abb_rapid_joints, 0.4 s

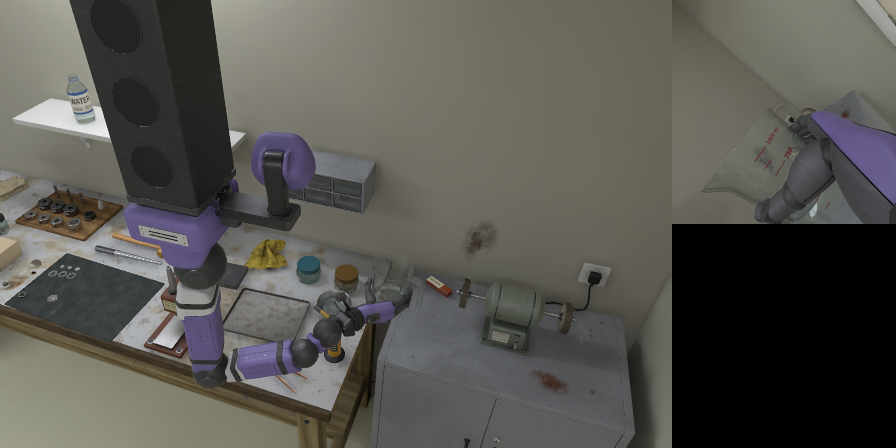R joints -19 -10 122 -36 -18 103, 361 336 309, 1 100 0, 100 -1 -1, 93, tips 14 -9 122, 20 109 115, 3 109 121, -13 108 118, -29 101 99. Torso joints 604. Base. Camera 540 -708 1347, -24 75 -61, 95 31 0
MoveAbsJ [-19.1,-10.4,122.1,-35.5,-18.2,102.5], vmax, fine, tool0;
g_MoveTo 93.1;
Set_thumb [14.3,-8.5,122.3];
Set_index [20.4,108.8,115.2];
Set_middle [3.3,108.6,121.2];
Set_ring [-12.6,107.7,118.2];
Set_little [-28.7,101.3,98.5];
Set_torso [604.0];
Set_base [0.0,0.0,0.0];

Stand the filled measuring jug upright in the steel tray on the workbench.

MoveAbsJ [-19.1,-10.4,122.0,-35.4,-18.1,102.6], vmax, fine, tool0;
g_MoveTo 87.5;
Set_thumb [14.2,21.5,122.3];
Set_index [20.5,94.4,119.1];
Set_middle [4.4,94.7,123.2];
Set_ring [-11.0,97.0,121.4];
Set_little [-28.6,101.4,98.6];
Set_base [-121.8,3.4,0.0];
